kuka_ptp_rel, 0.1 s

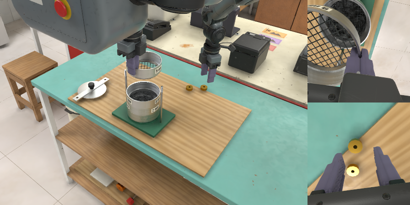R joints 79 7 -128 60 -51 9 3, 538 -110 90, 0 0 -100, -55 -83 1, 50. L joints 92 -2 -114 132 -70 -14 132, 192 16 249, 0 0 -100, -100 -1 0, 4. Torso joints 642. Base. Camera -421 -533 791, 61 46 -64, 61 -80 1

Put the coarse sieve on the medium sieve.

R: PTP_REL {A1 -0.87, A2 -0.82, A3 0.06, A4 -3.55, A5 -0.05, A6 1.84, A7 -2.98}
L: PTP_REL {A1 -0.34, A2 -1.21, A3 0.07, A4 -0.01, A5 -0.29, A6 -0.22, A7 1.27}
L: GRIP(0.2)
